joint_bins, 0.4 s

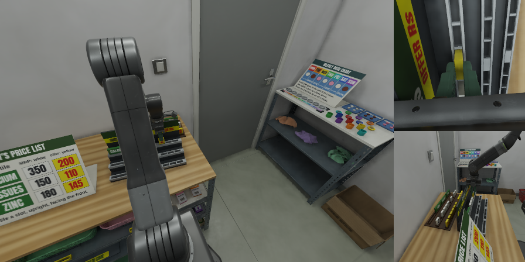R joints 5 43 85 1 53 -88, 562 -109 131, -1 1 -100, -99 13 1, 11. Torso joints 540. Base. Camera -91 -35 733, 68 -31 -66, -41 -91 0

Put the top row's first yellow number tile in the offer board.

127 129 128 127 128 130 60 128 128 128 128
